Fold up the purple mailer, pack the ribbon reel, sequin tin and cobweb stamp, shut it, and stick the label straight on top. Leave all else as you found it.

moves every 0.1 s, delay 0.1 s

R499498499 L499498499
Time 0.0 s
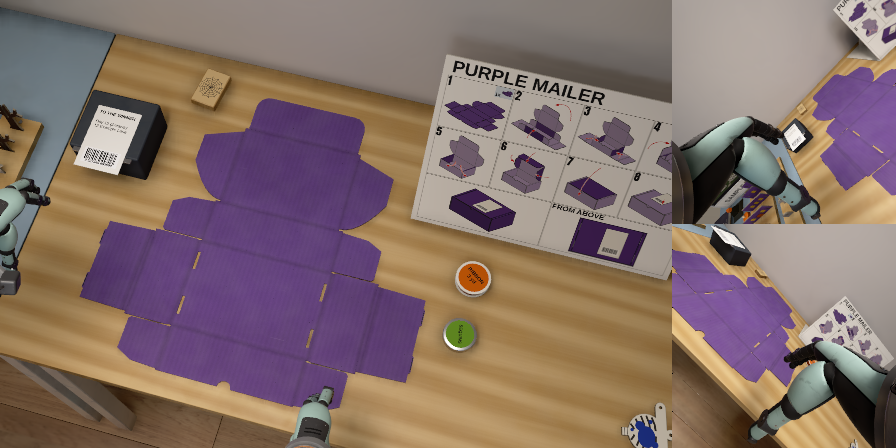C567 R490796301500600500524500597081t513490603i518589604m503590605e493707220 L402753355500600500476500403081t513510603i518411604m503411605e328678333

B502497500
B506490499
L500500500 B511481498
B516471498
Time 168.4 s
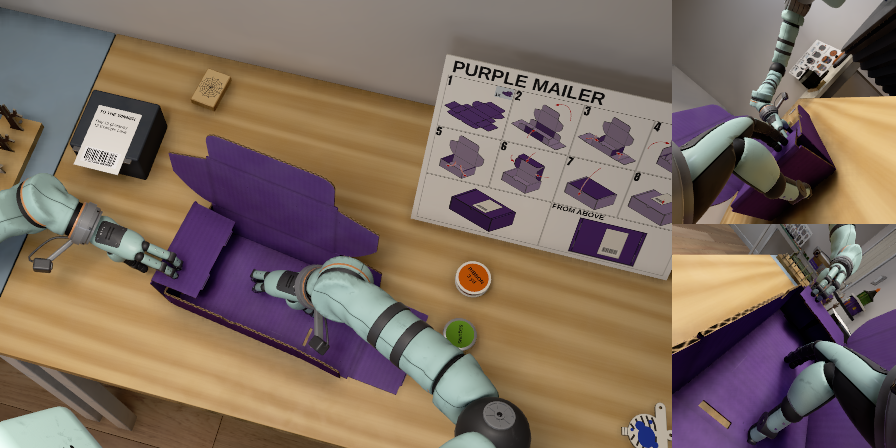C567 R477834360500600507410497544081t512489603i517589604m504589605e546772296 L429819368547587485417549527056t513495605i518427605m503426605e342762340

Rt501502500 Lm501503500
L503500505500501500500t500494500m500501501
L505500510499503499500t500497500i500502500
Rt502502501m500501501 L507500513499504499500t500494500i500505500m499502500
L507499514500503499500
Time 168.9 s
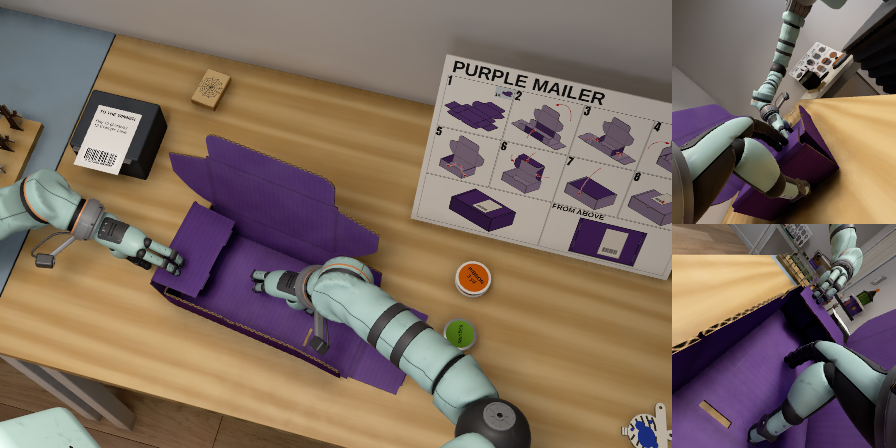C567 R477834360500600507410497544081t512489602i517589604m504589605e546772296 L430819370547587484418550528052t513492605i518427605m504426605e344763341

Rt502503500 L507500513500503499500t500495500i500506500m500505500
Rt502503500 L506500511500503499500t500495500i499506500m500505500
Rt502504500m500502501 L506502509500503499500t500496499m500505500
Rt502505501 L507504506500503499500
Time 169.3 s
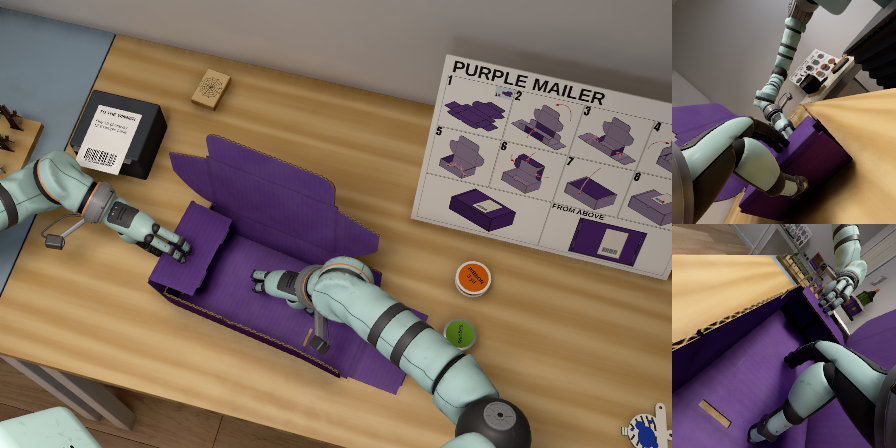C567 R478834360500600507410497544081t512489602i517589604m504590605e546772296 L433819375549585480422553533043t513486605i518432605m504430605e353765345

Rt504506502 L508505502i500504500
R500508499498500499500t503506502 L510506499
Rt503507502m500500501 L511505498
Rt503508502 L511504497
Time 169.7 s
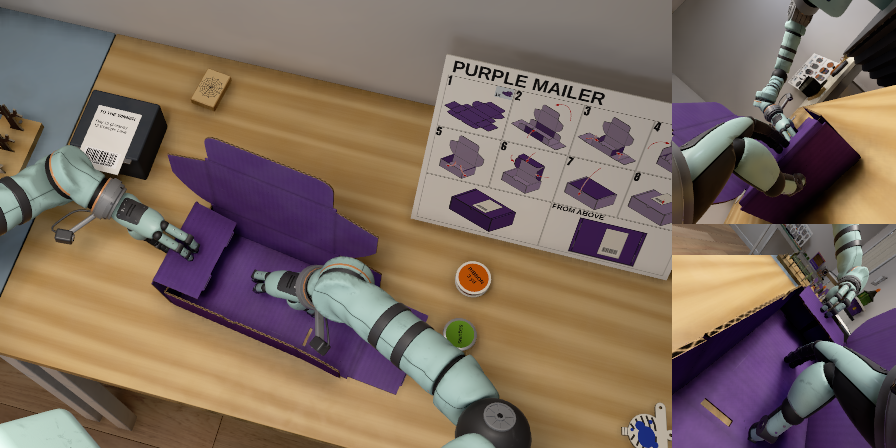C567 R478833360500600507410497544081t512490602i517589604m503590605e546772296 L437819375549584478423554535041t513484604i518432605m504430605e356767345

L511504496
Rt503507502 L510505497
Rt503506501 L504507499
L499509501t500496500i499506500m500504500
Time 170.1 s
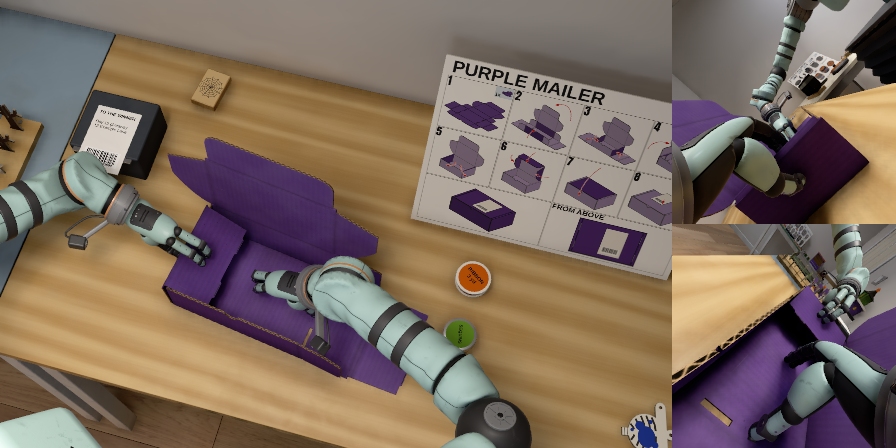C567 R478833360500600507410497544081t513490603i517589604m503590605e546772296 L441821374549585478423553534039t513484604i518434605m504432605e358768346

Rt503505501 L498506501
L498503501t500496500i499507499m500504500
Rt503504500m500499501 Lt500495500i500507499m500504500
Lt500493499i500507499m500504499
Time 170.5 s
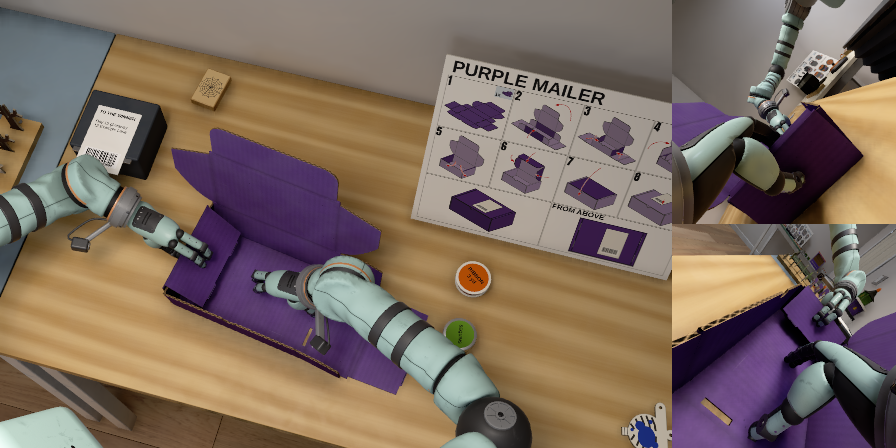C567 R478833360500600507410497544081t513490603i517589604m504591605e546772296 L441823374549585479423553534033t513482604i518437605m504436605e359769345

Rt503504501 L500500500i500507499m500504499
Lt500496499i500505499
Rm499498500 Lt500498500i500503500
Rt502505501 Lt500499500i500502500m500500501
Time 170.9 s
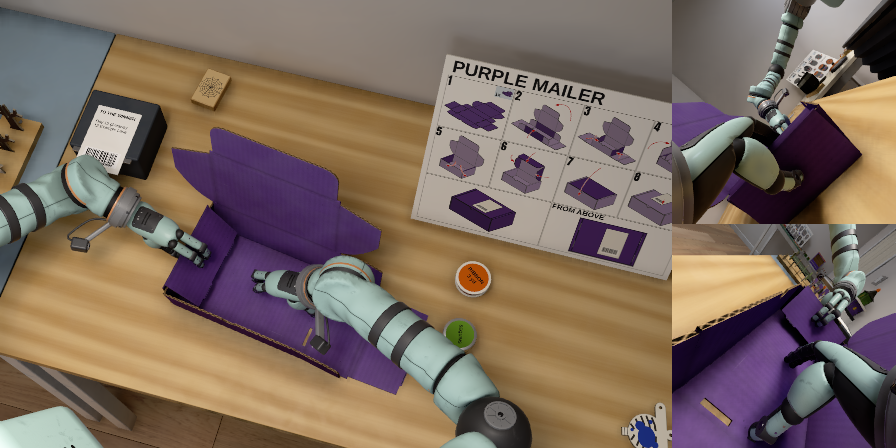C567 R478833360500600507410497544081t513489602i517589604m504590605e546772296 L441824374549585479422553534028t513480604i518440605m504439604e358769345

Lt500501500
Rm500499501 Li500502500
Lt500501500i500501500
Rm500498502 L500500500500500501500t500498500i500502500
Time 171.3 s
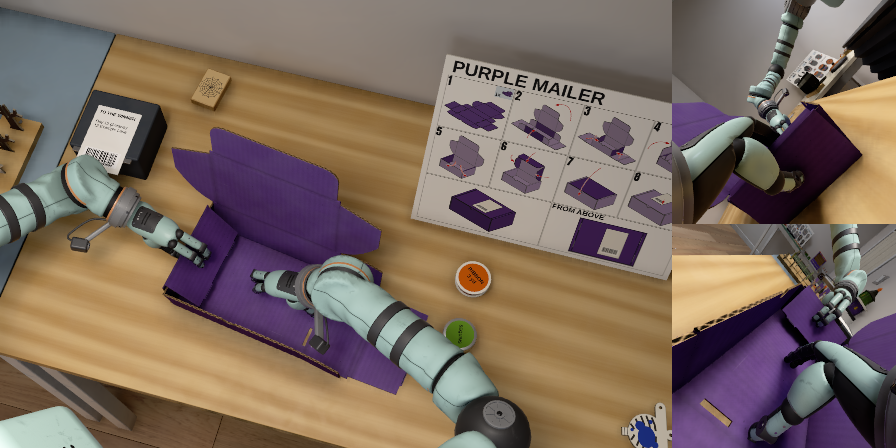C567 R478834360501600506410498544081t513490602i517589604m503590604e546772296 L441823374549585479422553534030t513481604i518439605m504438605e358769345

L500499500503500506500t501490498i499507498m500503499
L500499500506500513500t502481495i499514497m500506498
L501501500507500516500t502481495m500507498
L502503499506500516500t502482494i500514496m500508498
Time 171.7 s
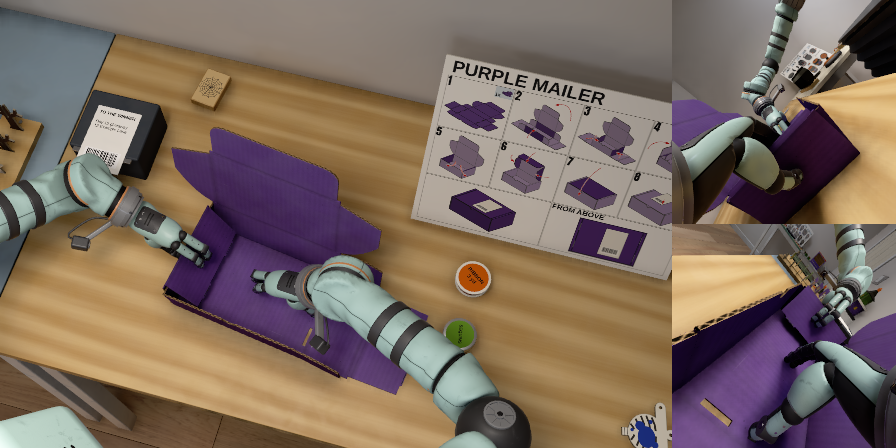C567 R478833360500600506410498544081t513490602i517589604m503590605e546772296 L441824374537592484416540537020t513475603i517443605m504442604e359763347

L502505499506500516500t501482494i500514496
Rm500497502 L501507500507500515500t502481494i500514496m500506499
L500508500507500514500t502481493
L499510501506500513500t502480492i499514496m500505499
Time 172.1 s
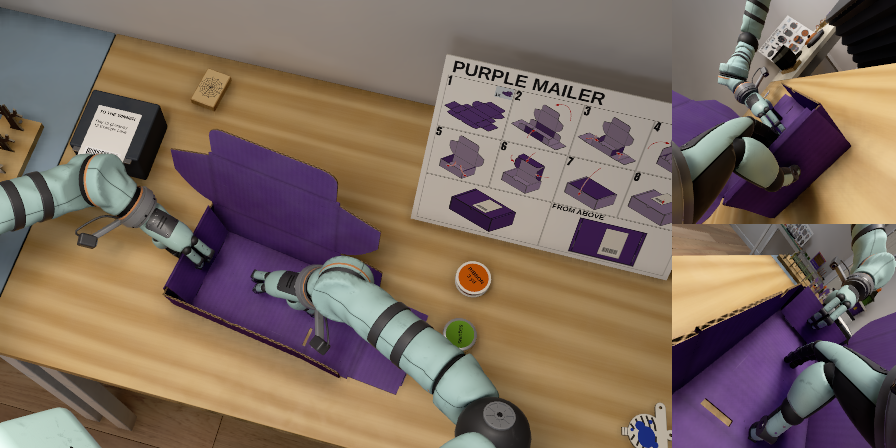C567 R478833360500600507410498544081t513490602i517589604m503590605e546772296 L441825374518598493410519539015t513473603i518446604m503445603e362756349

L498512501503500509500m500505499
Rt503504501 L497514501501500505500
Rm501496501 L497514502502500506500
Rt504504501 L498514502504500510500
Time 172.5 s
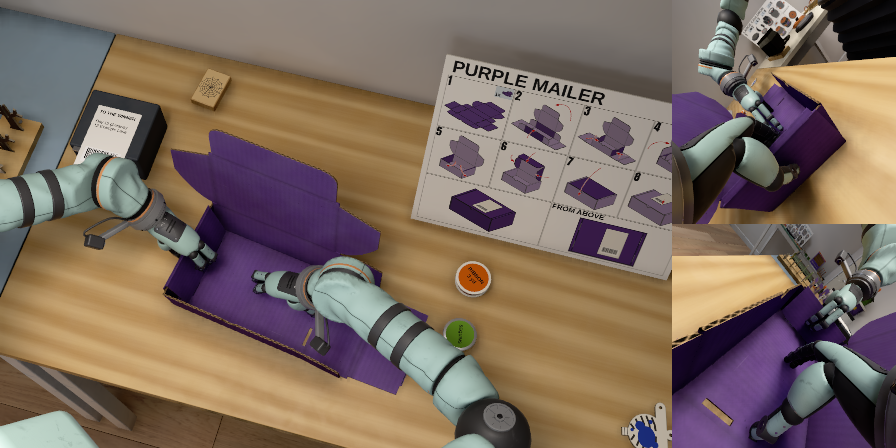C567 R478833360500600507410497544081t512491602i517589604m503591605e545772296 L441826374505600499408506540013t513471602i518446604m503445604e365751350

L498515502505500512500
Rm502495501 L497515502504500512500
L496515502503500509500
hold
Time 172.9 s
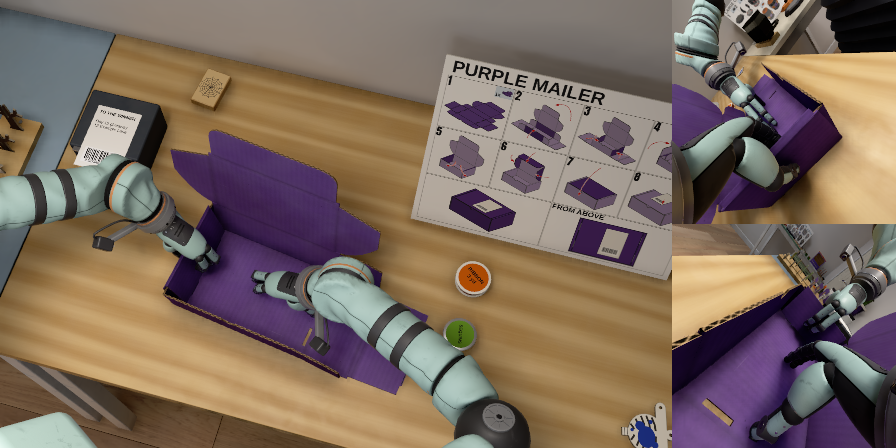C567 R478833360501600507410498544081t512491602i517589604m503591605e545772297 L441826374491599505409490540013t513471602i518446604m503445604e371745351

L495514503
Rt505504501m502494502
hold
Rm502493502
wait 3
Rm502492502
hold
hold
Rt505504501
hold
Rm502491501
hold
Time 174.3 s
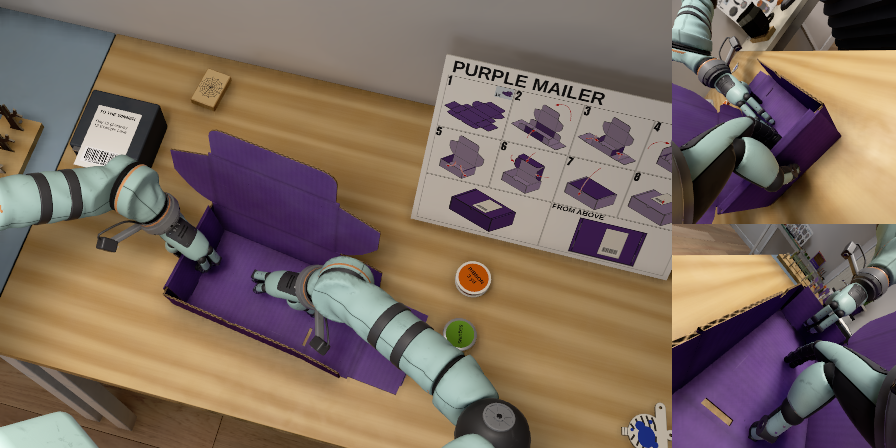C567 R478833360501600507410498544081t513490602i517589604m503591605e545772297 L441826374489599506409487540013t513472602i518447604m503445604e372744352

hold
Rm502491502
Rt506504501
hold
Rm502490502
hold
hold
hold
Rm502490502
hold
hold
Rm502489502
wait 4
Rt505504501
hold
Rm502488502
hold
hold
hold
R499490497t504506503i500498501m501490502e504489501 L495510503
R498472495t501514503i500489501m500490500 L495507502
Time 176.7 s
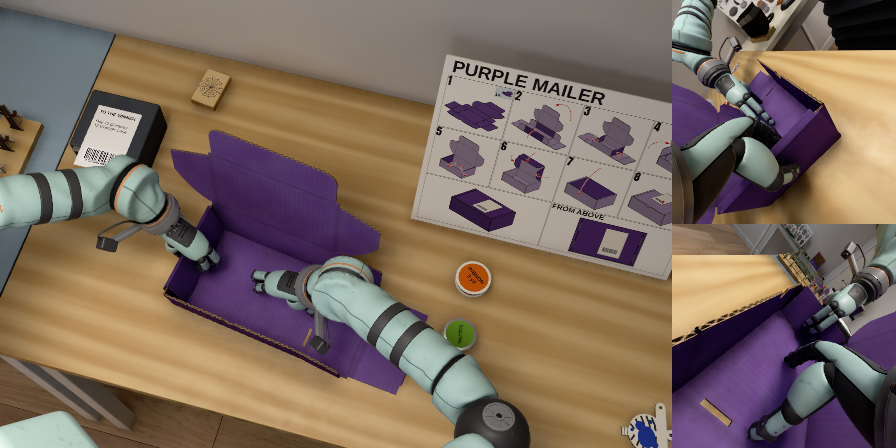C567 R478833360501600506410498544081t515491603i517589604m504587606e545772297 L441826374489599506409487540013t514472602i518447604m503445604e372744352

R493462497500500500500t497516501i500484501m499493499 L495507502
R487463497501500501500t497511500m499491499
R476471498502501503500t498506499i501496500m500496500
R466480500503501505500t499501499i501496500m500495500
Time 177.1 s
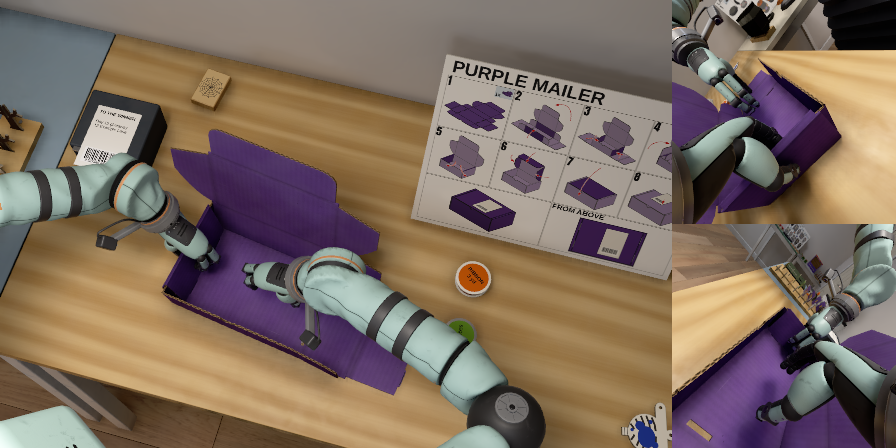C567 R472817358499600508411495544054t513507605i517573605m504574606e547762299 L440826375488599506409487539013t513471602i518447604m503445604e371744352

R461486501504501506500t500507499i500495500m500498499
R459487500504502506500t501520497i499486499m500493499
R460489501504502505500t500502500i500498500m500499500
R463493503504501504500t500494500i500503500m500499500
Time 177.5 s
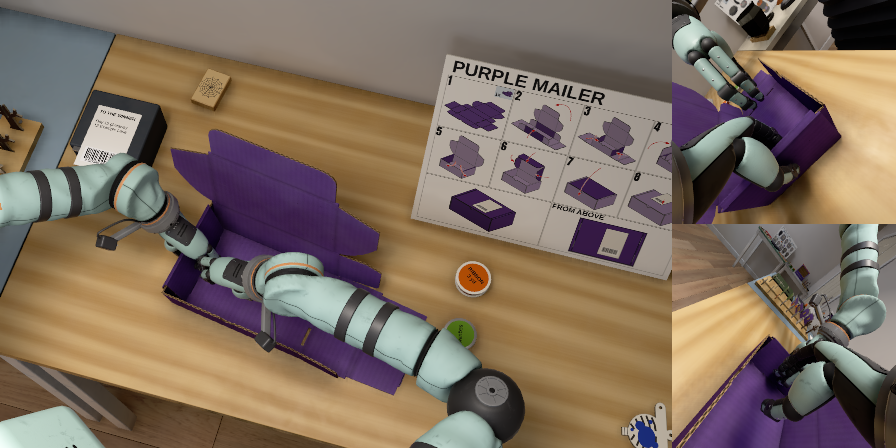C567 R454811359491599514413485546035t513519603i517564605m504570605e540764304 L440826375488599506409487539013t513471602i518447604m503445604e371744352

R469500505502501503500t499489501
R476505507
R486504506
hold
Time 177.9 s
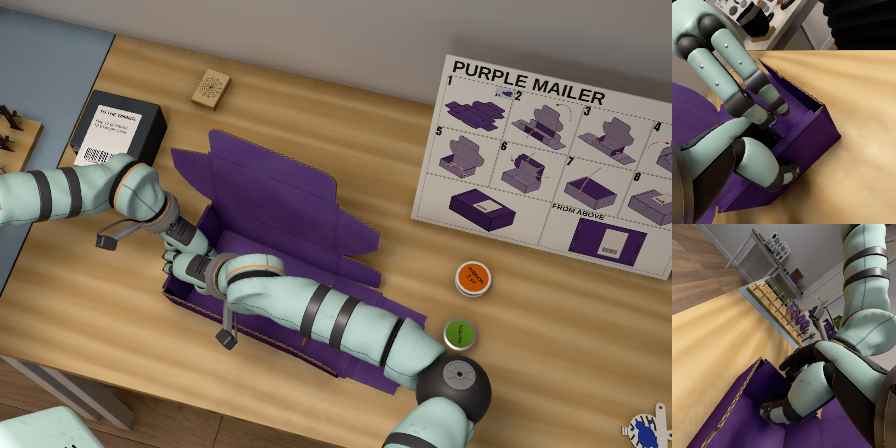C567 R444812361488598516413482547049t513509604i518570605m504570605e533767309 L440826375488599506409487539013t513471602i518446604m503445604e371744352

hold
hold
hold
hold
R499501502
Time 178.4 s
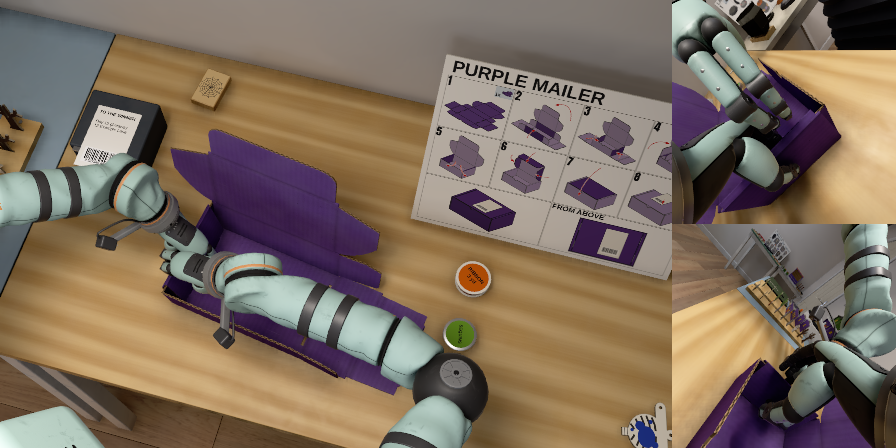C567 R444812361488598516413482547049t513508604i518570605m504570605e533767309 L440826375488599506409487539013t513471602i518447604m503445604e371744352

hold
hold
hold
R499505501
R498510502 Lt502484494i499513496
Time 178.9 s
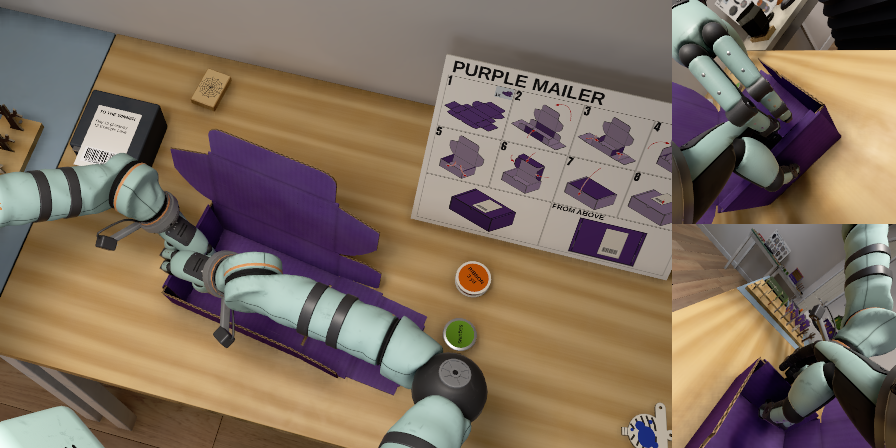C567 R444812362488598516413482547049t513508604i518570605m504570605e532767309 L440826375488599506409487539013t513471602i518447604m503445604e371744352

R499510501
R501507500 Lt501485494i499512496
R502508499 Lt501486495
R502510499
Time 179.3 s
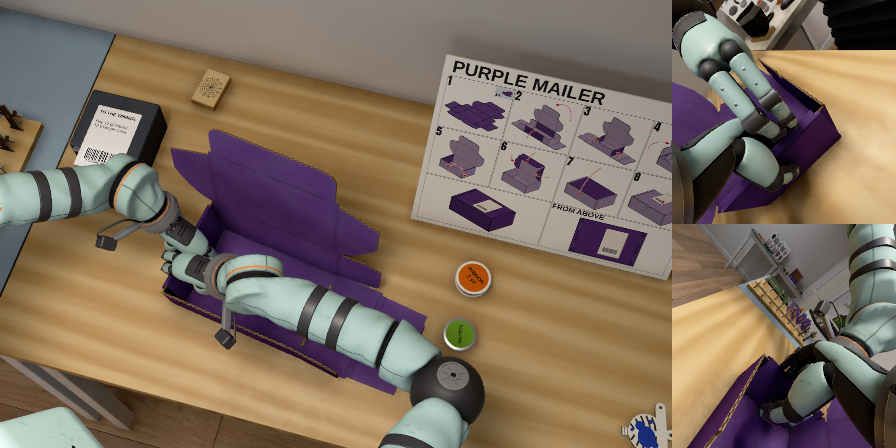C567 R444815362487598516414481547050t513508604i517573605m504570605e532769308 L440826375488599506409487539013t513471602i518447604m503445604e371744352

R502511500i501496501 Li499511497m501505499
R501512500i501494501 L496508501
R501512501i501491501
R502513501i502488501 L497509501
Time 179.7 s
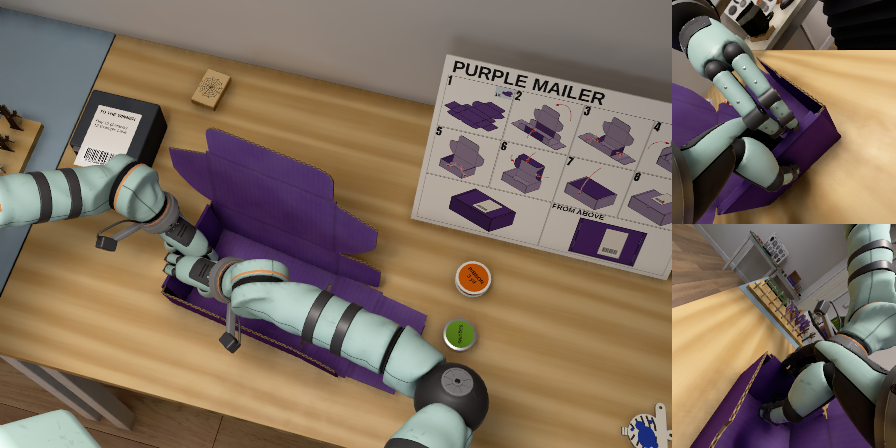C567 R445816361486597518414479546053t513508604i517578604m504570605e533771307 L440826375488599507409486539013t513472603i517447604m504446604e372744352

R502514501i502486501
R501515500i501484501
R501515501i501482501
Ri502480501
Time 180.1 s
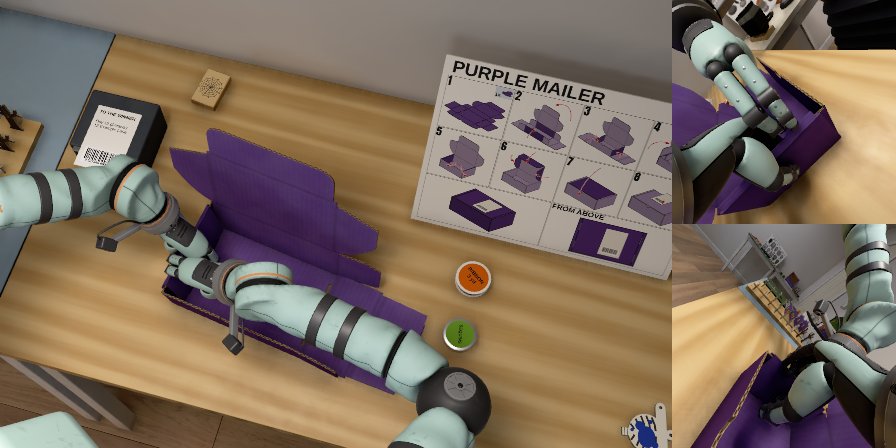C567 R445816361484597518414477546054t512508604i517580604m504570605e534772306 L440826375488599507409486539013t513472603i517448604m504446604e372744352

Ri502478501
Ri501476500
Ri501474500
R500516501i501473499
